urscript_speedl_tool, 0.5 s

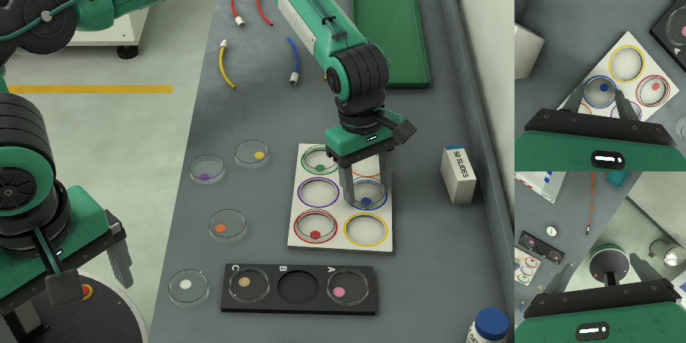R -211 560 375, 0 100 0, -75 0 -66, 110. L 131 836 775, 10 98 -19, -90 0 -44, 59. Camera 1685, -4 71 70, 100 6 0

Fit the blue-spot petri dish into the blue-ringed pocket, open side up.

speedl(in_tool([0.000, 0.000, 0.000, 0.00, 0.00, 0.00]), a=5) # right
rq_move(0) # right
speedl(in_tool([-0.002, 0.002, 0.003, 0.00, 0.05, 0.00]), a=5) # left
rq_move(127) # left
